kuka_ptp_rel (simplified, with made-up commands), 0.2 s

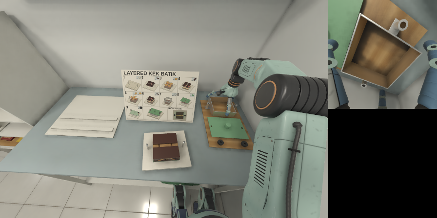R joints 13 37 65 3 67 -14, 584 -128 873, 0 1 -100, 100 0 0, 142, tips 0 -102 133, 85 49 136, -85 49 136. Torso joints 154. Base. Camera 59 216 1400, 64 5 -76, 8 -100 0

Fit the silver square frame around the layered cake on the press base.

PTP_REL {A1 -0.04, A2 0.16, A3 0.08, A4 -0.01, A5 -0.24, A6 0.03}
SET_thumb({thumb_x 0.0, thumb_y 1.2, thumb_z 1.2})
SET_index({index_x -2.5, index_y -1.9, index_z 1.6})
SET_middle({middle_x 2.7, middle_y -2.1, middle_z 1.6})
